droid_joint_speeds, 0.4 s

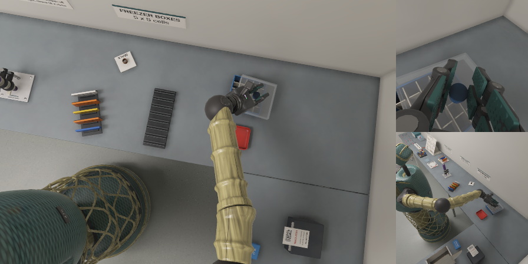R joints 112 19 53 92 51 55 101, 968 -31 926, 78 -8 -62, -10 -99 -1, 27. Torso joints 574. Camera 625 -120 1907, 8 10 -99, 82 -57 1

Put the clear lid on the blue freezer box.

[-0.02, -0.07, 0.03, -0.01, 0.02, 0.01, 0.00, 1.00, 0.000]
